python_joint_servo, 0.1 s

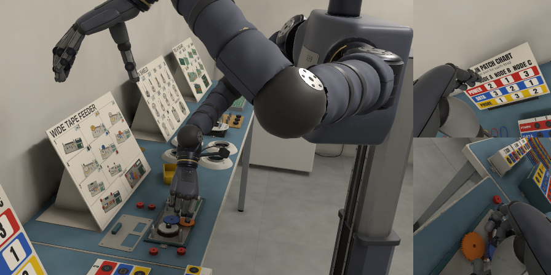R joints 33 47 -75 109 62 -42 -37, 362 -93 29, 9 -1 -100, 3 100 -1, 28, tips 15 17 108, 16 77 111, 6 44 74, -10 40 66, -21 39 59. L joints 92 51 -58 103 70 -98 44, 560 254 503, 0 0 -100, -100 0 0, 96, tips 15 12 123, 21 -106 124, 4 -106 125, -13 -107 122, -28 -104 102. Torso joints 861. Base. Camera 475 1068 699, -12 -93 -35, -99 10 7
right.servo_j([0.581, 0.819, -1.310, 1.895, 1.090, -0.730, -0.645])
right.gripper.move(0.028)
right.move_thumb(0.015, 0.017, 0.108)
right.move_index(0.016, 0.077, 0.111)
right.move_middle(0.006, 0.044, 0.074)
right.move_ring(-0.010, 0.040, 0.066)
right.move_little(-0.021, 0.039, 0.059)
left.servo_j([1.600, 0.889, -1.006, 1.796, 1.218, -1.709, 0.774])
left.gripper.move(0.096)
left.move_thumb(0.015, 0.012, 0.123)
left.move_index(0.021, -0.106, 0.124)
left.move_middle(0.004, -0.106, 0.125)
left.move_ring(-0.013, -0.107, 0.122)
left.move_little(-0.028, -0.104, 0.102)
torso.move(0.861)
base.move(0.000, 0.000, 0.000)

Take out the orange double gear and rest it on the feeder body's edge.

right.servo_j([0.568, 0.803, -1.318, 1.859, 1.090, -0.707, -0.667])
right.gripper.move(0.031)
right.move_thumb(0.015, 0.015, 0.108)
right.move_index(0.016, 0.079, 0.109)
right.move_little(-0.021, 0.039, 0.060)
